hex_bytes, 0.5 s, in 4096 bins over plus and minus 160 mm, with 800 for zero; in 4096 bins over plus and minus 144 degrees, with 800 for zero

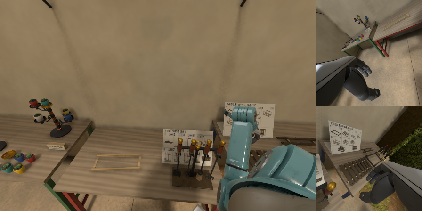R 416 490 438, -3 100 5, 98 2 22, 36, tips 15 21 124, 21 72 125, 4 73 125. L -371 723 -301, 0 100 0, 65 0 -76, 49, tips 15 -15 124, 21 -79 126, 4 -79 125. Base. Head -41 33. Camera 1656, 0 54 84, 100 0 0

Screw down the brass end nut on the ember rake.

AE271C9A78677D175C9E18008008008008008008008008008008008008008008007C38008008008008008008008008007FA801800800800
